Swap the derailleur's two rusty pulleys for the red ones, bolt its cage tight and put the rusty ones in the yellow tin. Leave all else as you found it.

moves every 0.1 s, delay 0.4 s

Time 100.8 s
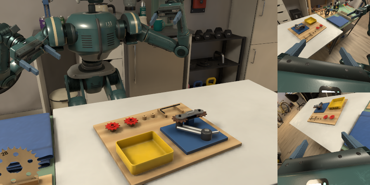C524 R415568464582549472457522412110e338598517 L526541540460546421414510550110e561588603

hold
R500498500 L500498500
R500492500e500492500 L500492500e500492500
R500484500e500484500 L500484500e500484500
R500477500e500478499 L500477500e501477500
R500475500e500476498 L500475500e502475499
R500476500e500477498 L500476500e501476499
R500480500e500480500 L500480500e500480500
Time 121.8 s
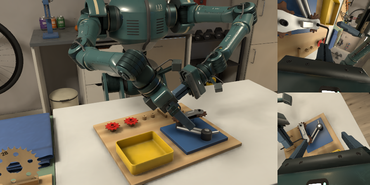C524 R530585398566574514520500402110e451553452 L524589430423548459458412477003e606530507

L495502495501488499500
L494502495500488500500
L495502495500490500500
L496502495501490500500
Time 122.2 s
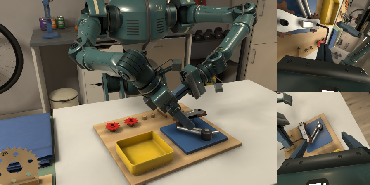C524 R530585398566574514520500402110e451553452 L524588430423547458459412477003e606530508

L495501494501489500500
hold
L497502496500497501500
hold
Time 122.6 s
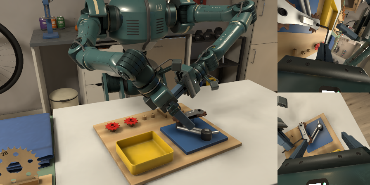C524 R530585398566574514520500402110e451553452 L522589429432548445462412470003e605527506

L498502497
L498502497501499500500
L496502494501492500500
L494502491501484500500
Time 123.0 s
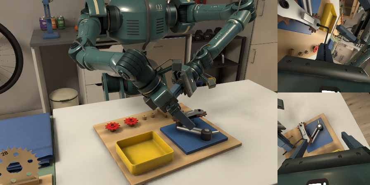C524 R530585398566574513520500402110e451553452 L521589428436548439465412467003e604527506

L494502489501480500500
L494502489500480501500e482501487
L495502489500480501500e482505487
L496502489501480501500
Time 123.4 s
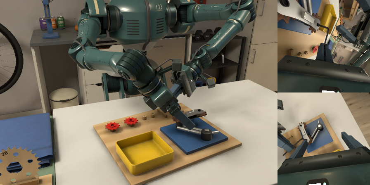C524 R530585398566574513520500402110e451553452 L520589427442548435468412464003e601524504

L497502489501480501500
L498502490500482500500
L500502494500489501500
hold
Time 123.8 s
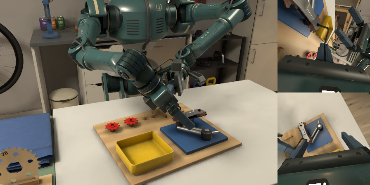C524 R530585398566574513520500402110e451553452 L518588423464548420480412456003e593524498

L500502499501500501500
hold
hold
L501501502500504501500
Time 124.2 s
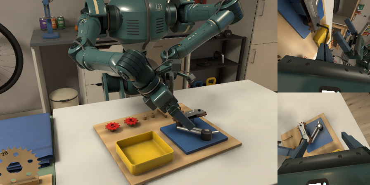C524 R530585398566574514520500402110e451553452 L518589420482548414490412453003e587525495

L502501503500508501500
L501501502501506500500
L501500500
L501499499
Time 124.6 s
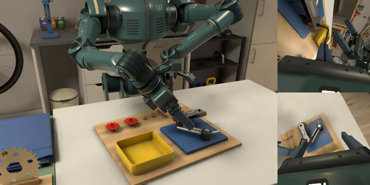C524 R530585398566574514520500402110e451553452 L518588420482548414490412453003e588525495

L501497500
L501495500
L501493499
hold
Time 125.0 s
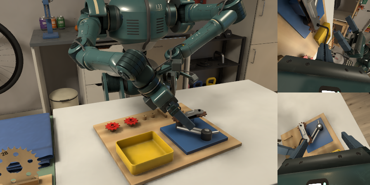C524 R530586398566574514520500402110e451553452 L518588421476548416487413453003e589524496

hold
L499501501
hold
hold
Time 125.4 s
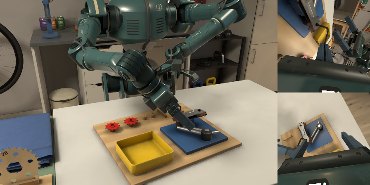C524 R530585398566574514520500402110e451553452 L518586421476548416487412453003e590523497

hold
hold
hold
hold
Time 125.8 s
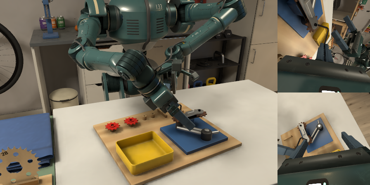C524 R530585398566574514520500402110e451553452 L518586421476548416487412453003e590523497

L500497500
L500493501500501500500
L501491502500506500500e507489506
L504491504500512500500e515489511
L516494511500519501500e531494521
L527498519500523501500e544499531
L532500524500525501500
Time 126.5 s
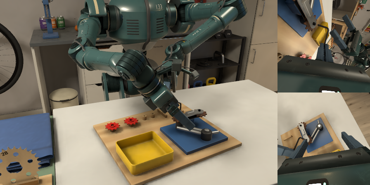C524 R530586398566574514520500402110e451553452 L518584422473548417485413454003e591521498

L533500525500526500500
L533501525500525500500
L531501523500524501500
L521505517501521501500
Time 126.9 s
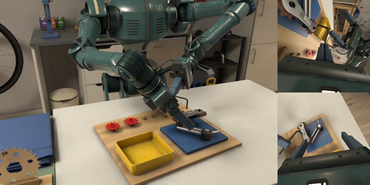C524 R530585398566574514520500402110e451553452 L528582429447548430472412461003e607520510

L510506510501516500500
L503504505500509500500
L501502502500504500500
hold
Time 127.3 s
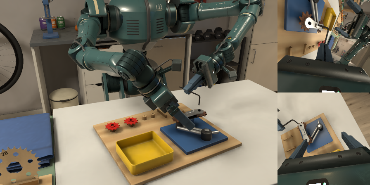C524 R530585398566574514520500402110e451553452 L541583438426548452460412473003e617524521

hold
hold
L499505500496499498500
L499509500492499496500
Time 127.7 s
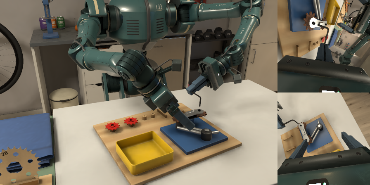C524 R530586398566574514520500402110e451553452 L542585440422548459458412477003e617525521

L500510501492500497500
L500508501494500498500
L499506500497500498500
L499504500498500499500
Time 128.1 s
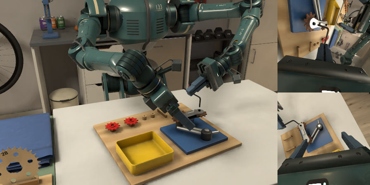C524 R530586398566574514520500402110e451553452 L541587440424548456455412481003e618527521

L500503500
L500502501
L500502501
L499502502
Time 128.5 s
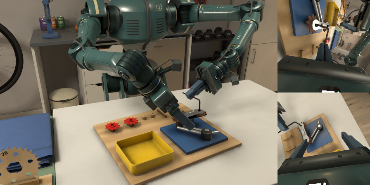C524 R530585398566574514520500402110e451553452 L541589440425547453453413487003e619530522

L499502502502500500500
L499501502504500501500
L500499500508500504500
L501498498511500505500
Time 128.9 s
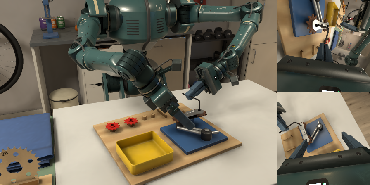C524 R530585398566574514520500402110e451553452 L541590440426547452453413488003e619531522

L501499499508500503500
L501501500504500501500
hold
hold
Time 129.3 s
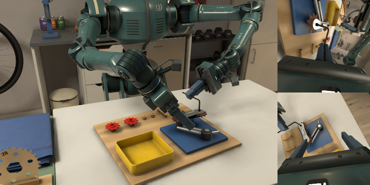C524 R530585398566574514520500402110e451553452 L541588440423547456457412480003e618529521

L500499500
L501496500
L500493499
L500493499
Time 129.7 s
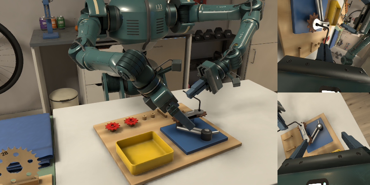C524 R530585398566574514520500402110e451553452 L541588440423547457458412478003e618528521

L500495500
L500497500
L500498500
hold
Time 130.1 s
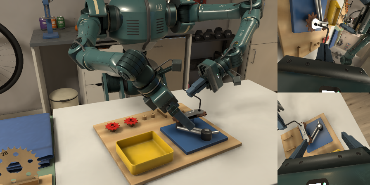C524 R530585398566574514520500402110e451553452 L542586439423548458458412477003e617526521

hold
hold
hold
L500505500497500498500
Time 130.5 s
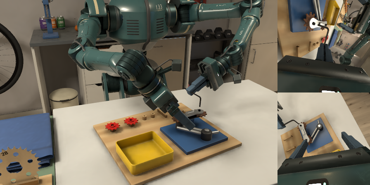C524 R530585398566574514520500402110e451553452 L542585440423548458458412477003e617525521

L500509501494501497500
L499509501493501497500
L499507500494500497500
L500506501
L500504501499500499500
L500503500
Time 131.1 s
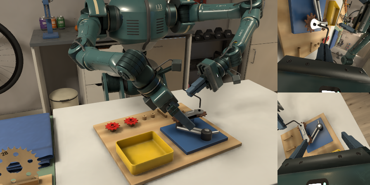C524 R530586398566574514520500402110e451553452 L542587440424548456455412483003e618528521

L500502500
L499502501
L499502502
hold
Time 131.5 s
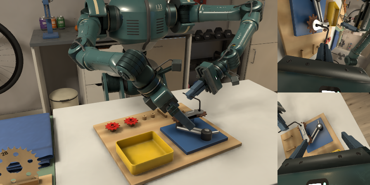C524 R530585398566574514520500402110e451553452 L541590440425548454453413487003e619530522

L499501502503500502500
L500498499507500504500
L501496498510500505500
L501497498508500503500
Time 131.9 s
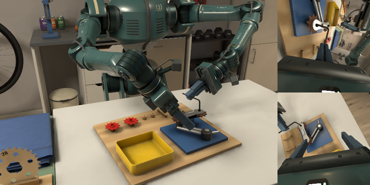C524 R530586398566574514520500402110e451553452 L541590440426548453452413487003e619530522

L500499499503500501500
hold
hold
L498501498500494500500
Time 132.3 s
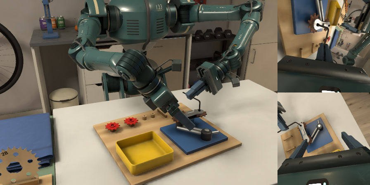C524 R530586398566574514520500402110e451553452 L542589440423548458457412478003e617528520

L495502496500488500500
L494502495500488500500
L495502495501490500500
L495501495501490501500
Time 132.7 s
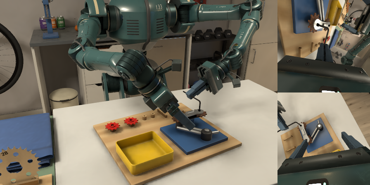C524 R530585398566574514520500402110e451553452 L541589439424548456458412476003e618528520

L495501494501490501500
L496502495501493500500
hold
hold
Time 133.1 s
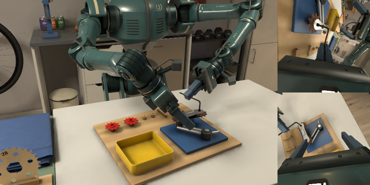C524 R530585398566574514520500402110e451553452 L539589438433548444463412469003e617527520

L496502494500491500500
L494502491500483500500
L493502489501480500500
L494502489501480501500e488505485
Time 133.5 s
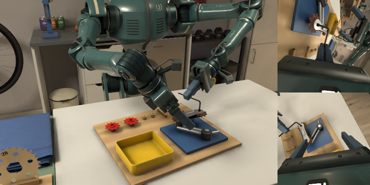C524 R530585398566574513520500402110e451553452 L539589437436548440465412467003e617526520

L495502489501480501500e487508484
L496502489501481501500
L497502489501481501500
L498502490500482501500
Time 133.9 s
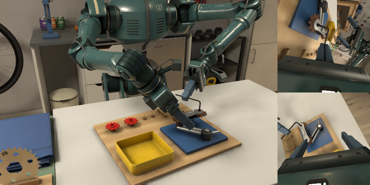C524 R530585398566574513520500402110e451553452 L537589434456548424475412459003e613526515

L499502494500489501500
hold
hold
hold
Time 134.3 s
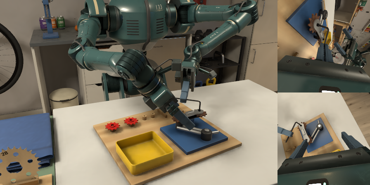C524 R530585398566574513520500402110e451553452 L536589430480548415488412454003e607529508

L501501502501504500500
L501501504501508500500
hold
L500500501
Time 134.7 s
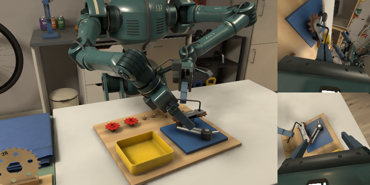C524 R530585398566574514520500402110e451553452 L536589430482548414490412453003e606530507

L500499500
L500497500
L500495500
L500493500
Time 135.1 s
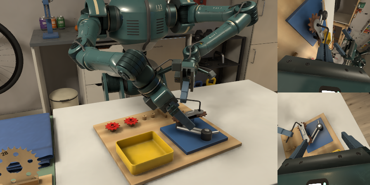C524 R530585398566574514520500402110e451553452 L536589431476548416486412454003e608529509

L500494500499501500500
hold
L501501500500500500500
L500500500
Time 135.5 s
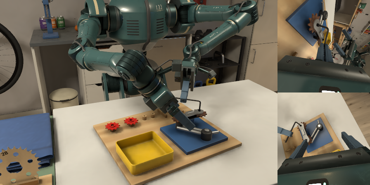C524 R530586398566574514520500402110e451553452 L536587431476548416487413453003e608528509

hold
R500500501500502501460
R500501504500512503460 L500497500
R500501508500522505460 L500494500500501500500
R500500511500529506460 L505492502500500501500
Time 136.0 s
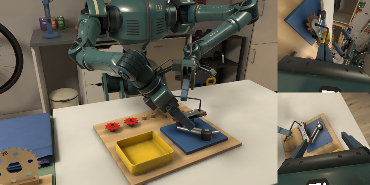C524 R530585398566574514520500402110e451553452 L536587431475548416487412454003e608527510

R501500512501535507460 L514491505500499502500
R502500513503538508460 L520490507501499503500e514491517
R502500512504540508460e505496499 L525493510501497504500e517494522
R501500511505543508460e517497498 L532496512500495504500e521500527
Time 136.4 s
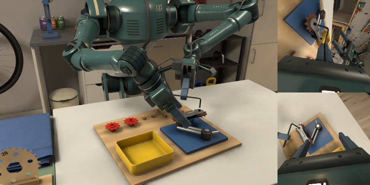C524 R530586400563578498497500400085e441557453 L536585431475548416486412454003e609526511

R501500511507547507460 L538498514500494503500
R501499510509551506500 L543499515500493502500
R501500511511556505500 L546502516500492499500
R501500512512556503500 L546505516500491496500
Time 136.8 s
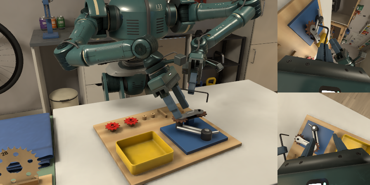C524 R530586406543585470442500418049e442555452 L546582435475548416493412453003e617524521

R500500512512556500500 L540507514500492495500
R500502512512556498500e535492507 L530508511500495495500
R500503513511556495500e526489504 L520507507501497497500
R500504512510555493500e514490502 L509504503
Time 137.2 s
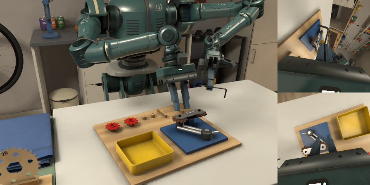C524 R531586411507593463401501483013e460552453 L565582442484547413498412452003e626526536

R500507511508555491500e504498501
R501510509506553490500
R501513507504549490500
R501512503502539492500
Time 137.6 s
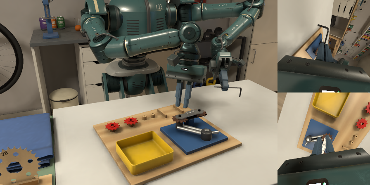C524 R531587416488598484422501563013e471548455 L577585446493548413497412452003e628527543

R500509501501526494500
R499504500500512497500
hold
hold
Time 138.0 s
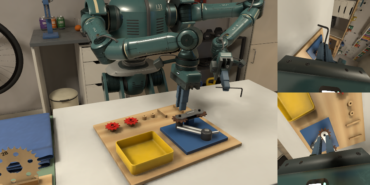C524 R531591420496600499487500599013e469553455 L577585446493549413497413452003e628527543

hold
R500504500500509500500
R500509500500517500500
R501510500500512500500
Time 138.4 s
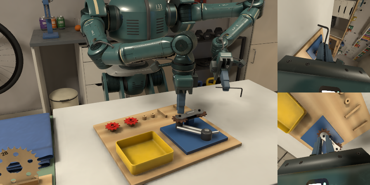C524 R531593420500600500503500600013e467555455 L577585446493548413497413452003e628527543

R501508500
R500505500
R499503500
hold
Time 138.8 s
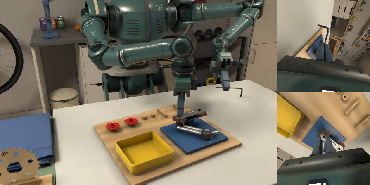C524 R531596420500600500519500598013e467557456 L577585446493549413497413452003e628527543

R500500500500500500486
hold
hold
hold
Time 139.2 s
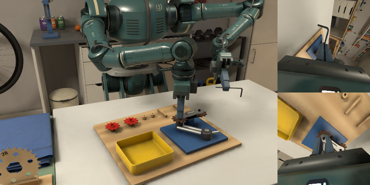C524 R531597420500600500519500598013e467557456 L577585446493548413497413452003e628527543

hold
hold
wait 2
R500500500500476500500
R500500500500451500500
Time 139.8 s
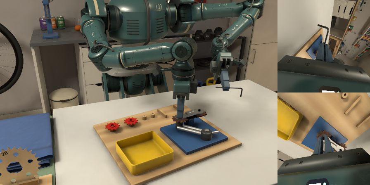C524 R531597420500600500519500598007e467557456 L577585446493548413497413452003e628527543

R500500500500442500500
R500500500500441500500
R500500500500441500500
R500500499500440500500
R500500499500441501500
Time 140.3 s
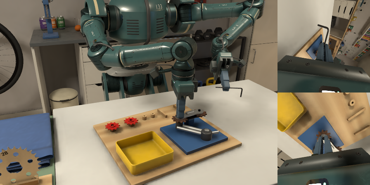C524 R531597420500600500473500596007e466555455 L577585446493548413497413452003e628527543

R500500499500442500500
R500500499500441500500
R500500499500441500500e500497499
R500500499500440500500
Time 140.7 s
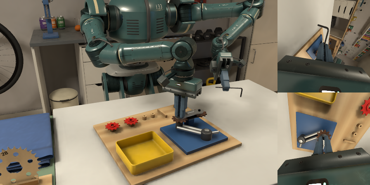C524 R531597420500600500408500539006e465552454 L577585446493548413497413452003e628527543

R500501499500441500500
R500501499500441499500
R500501500500441500500
R500501500500441500500
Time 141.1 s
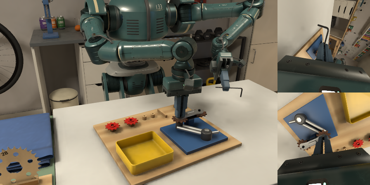C524 R531597420500600500412500453006e465550454 L577585446493548413497413452003e628527543

R501501500500441500500
R501501500500440500500
R500501500501440500500
R500501500501440500500
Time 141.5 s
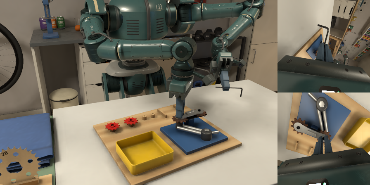C524 R531597420500600500492500400006e464548453 L577585446493548413497413452003e628527543

R500501500500442500500
R500501500500441500500
R500501500501441500500
R500501500501440500500e502501500
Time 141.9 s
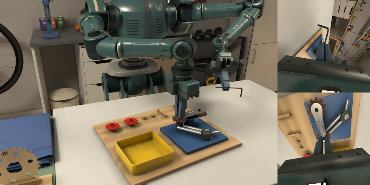C524 R531597420500600500565500424006e464546452 L577585446493548413497413452003e628527543

R500501500500441500500
R500501500500441500500
R500501500500445500500
R500501500500465500500
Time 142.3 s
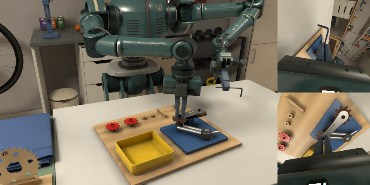C524 R531597420500600500600500503006e464545452 L577585446493548413497413452003e628527543

hold
hold
R500501500500500500500
hold
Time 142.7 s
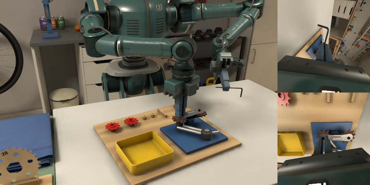C524 R531597420500600500564500577006e463544452 L577585446493548413497413452003e628527543

R500501500500504500510
R500501500500525500507
R500500500500548500500
R500499500500558500500
R500500500500560500500
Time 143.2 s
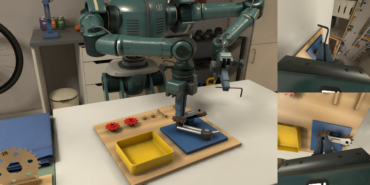C524 R531597420500600500563500578006e463544452 L577585446493548413497413452003e628527543

R500500500500559500500
R500500500500559500500
R500500500500560500500
R500500500500559500500e501507501
